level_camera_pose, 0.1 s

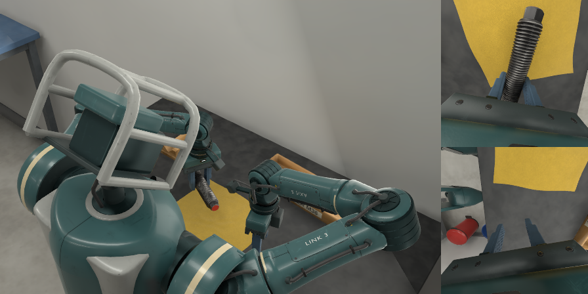R 101 923 759, -1 100 -1, 38 1 93, 44. L -54 978 1013, -2 100 0, -91 -2 -42, 35. Base. Camera 1050, 0 64 77, 100 -1 0
R525731440499600499538501593044 L486744503498600500409498458035 B500500500

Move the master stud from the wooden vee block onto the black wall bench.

R525736440499600500548501588044 L489744493499600500417499444000
